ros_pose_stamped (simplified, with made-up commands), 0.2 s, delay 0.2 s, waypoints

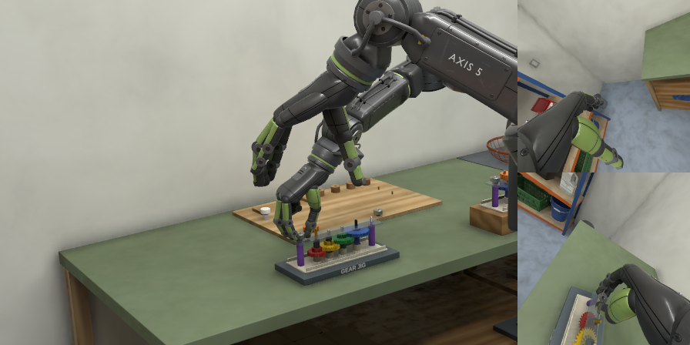R 511 -75 940, 0 0 -100, 79 62 0, 11, tips 13 33 124, 24 57 124, 5 61 125, -10 43 56, -22 42 51. L 312 476 1224, 0 0 -100, -100 0 0, 96, tips 15 12 123, 21 -106 124, 4 -106 125, -13 -107 122, -28 -104 102. Base. Camera 7 1472 1517, 34 -90 -26, -94 -34 -6
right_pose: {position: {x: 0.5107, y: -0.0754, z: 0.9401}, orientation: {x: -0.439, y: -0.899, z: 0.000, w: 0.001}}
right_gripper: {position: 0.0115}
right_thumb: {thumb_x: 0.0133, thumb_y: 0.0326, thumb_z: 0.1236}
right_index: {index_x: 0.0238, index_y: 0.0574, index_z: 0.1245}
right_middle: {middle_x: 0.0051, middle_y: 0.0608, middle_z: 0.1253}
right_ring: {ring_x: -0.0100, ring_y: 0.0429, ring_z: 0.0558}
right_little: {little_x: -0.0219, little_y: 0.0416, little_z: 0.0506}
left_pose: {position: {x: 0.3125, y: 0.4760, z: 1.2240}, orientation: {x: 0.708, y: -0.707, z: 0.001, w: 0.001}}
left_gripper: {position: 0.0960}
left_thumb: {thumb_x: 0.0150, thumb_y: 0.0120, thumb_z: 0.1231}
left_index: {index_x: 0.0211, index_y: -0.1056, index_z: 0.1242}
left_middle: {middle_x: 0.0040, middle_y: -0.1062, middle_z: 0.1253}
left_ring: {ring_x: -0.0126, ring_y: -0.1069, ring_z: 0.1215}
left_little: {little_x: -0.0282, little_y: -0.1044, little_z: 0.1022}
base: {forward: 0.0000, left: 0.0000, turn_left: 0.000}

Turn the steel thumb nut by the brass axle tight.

right_pose: {position: {x: 0.5128, y: -0.0759, z: 0.9421}, orientation: {x: -0.627, y: -0.779, z: -0.002, w: 0.000}}
right_gripper: {position: 0.0004}
right_thumb: {thumb_x: 0.0217, thumb_y: 0.0516, thumb_z: 0.1168}
right_index: {index_x: 0.0218, index_y: 0.0502, index_z: 0.1216}
right_middle: {middle_x: 0.0051, middle_y: 0.0478, middle_z: 0.1194}
right_ring: {ring_x: -0.0103, ring_y: 0.0423, ring_z: 0.0561}
right_little: {little_x: -0.0215, little_y: 0.0417, little_z: 0.0505}
left_pose: {position: {x: 0.3122, y: 0.4750, z: 1.2240}, orientation: {x: 0.707, y: -0.707, z: 0.000, w: 0.000}}
base: {forward: 0.0002, left: 0.0001, turn_left: -0.001}
